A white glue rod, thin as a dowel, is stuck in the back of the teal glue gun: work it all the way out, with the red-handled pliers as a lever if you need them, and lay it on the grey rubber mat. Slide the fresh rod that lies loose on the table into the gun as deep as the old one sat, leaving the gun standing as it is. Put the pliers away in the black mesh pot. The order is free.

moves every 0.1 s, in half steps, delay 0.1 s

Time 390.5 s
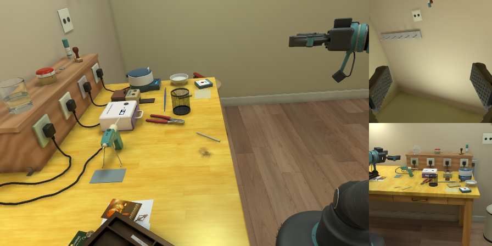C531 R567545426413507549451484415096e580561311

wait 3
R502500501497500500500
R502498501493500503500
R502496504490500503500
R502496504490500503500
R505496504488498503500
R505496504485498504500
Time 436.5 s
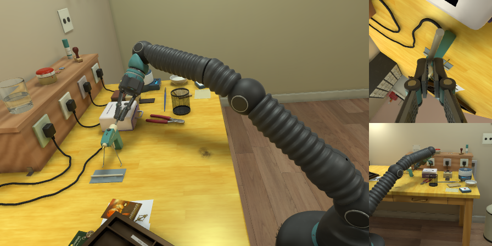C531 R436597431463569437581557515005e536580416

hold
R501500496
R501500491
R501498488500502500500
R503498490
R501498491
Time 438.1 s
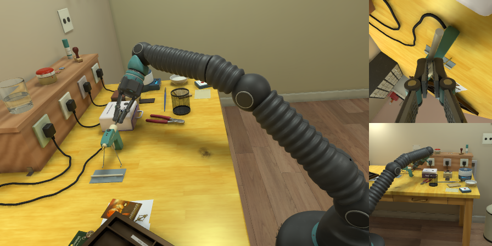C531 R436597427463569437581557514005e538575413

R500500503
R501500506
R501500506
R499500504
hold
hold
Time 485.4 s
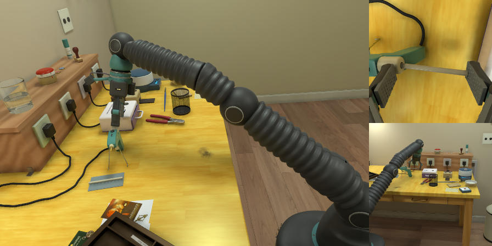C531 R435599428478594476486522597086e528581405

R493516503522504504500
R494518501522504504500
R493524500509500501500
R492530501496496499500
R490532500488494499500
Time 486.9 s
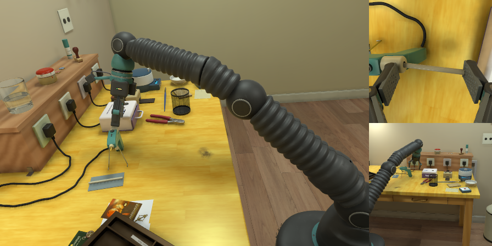C531 R435598427475593474485523596080e531577404

R492524501516504499500
R493520503524504500500
R493522503523504499500
R493526503511502498500
R492530501497498498500
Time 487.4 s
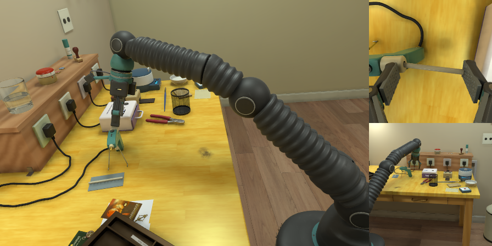C531 R435597427474595483487514598079e534573401

R492534501488496496500
R492534501490496497500
R492528501502498497500
R492522501516502499500
R494520501523504499500
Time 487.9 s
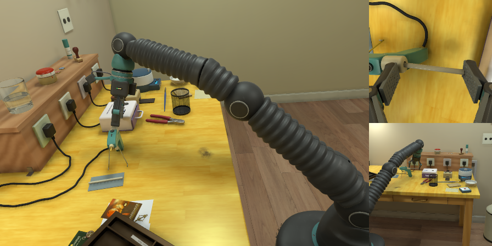C531 R435598427475594476485521597079e532577404

R494520501524504500500
R492526501511502498500
R492530501497498498500
R492532501495498496504
R492530501500500497490
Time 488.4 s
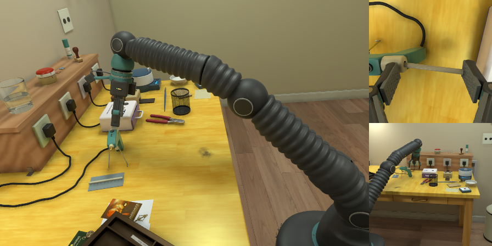C531 R435598427475594478485519597078e533575403

R492528501502500497500
hold
hold
hold
hold
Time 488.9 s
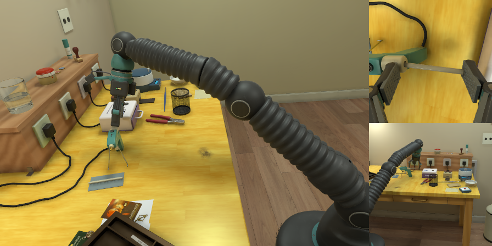C531 R435598427475594476485520597078e532576403

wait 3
R493528500501498498500
R493528500498498499500
R493526500504500498500
R493522500513502499500
R493520500519502501500
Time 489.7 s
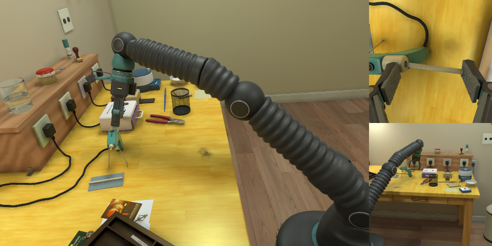C531 R435598427475594476485521597077e532576403

R494520501519502501500
R493524500508502499500
R493528500498500496487
R493530500491498496500
R493530500492496497500
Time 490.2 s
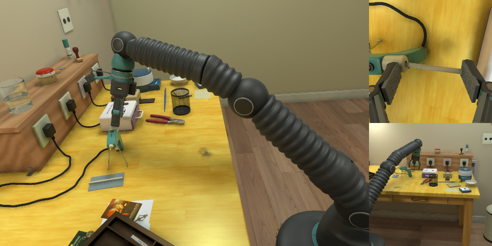C531 R435598427474594476485521597076e533575403

R493526500501498498500
R493524500513502499500
R494522501520504500500
R494522501518504498500
R494526501510502497500
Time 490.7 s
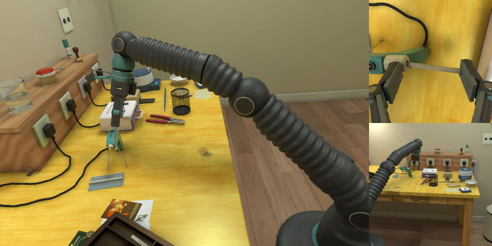C531 R435597426473594480486517597072e534573401

R492530501498498496500
R492532501492496497500
R492532501492496497500
R492528501502500497500
R494524501514502498500
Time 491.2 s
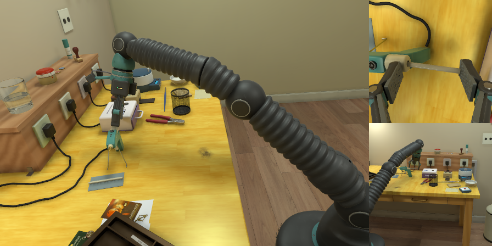C531 R435598426475593472484524596072e532577404

R494522501520504500500
R494522501517504500500
R494526501507500497500
R492530501500498497500
R492530501494496495500
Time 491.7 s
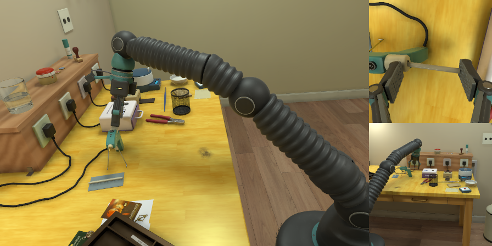C531 R435597426474594477485520597071e533574402

R492530501492496497500
R493528500501500498500
R494524501513502499500
R494522501520504500500
R494522501518504498500
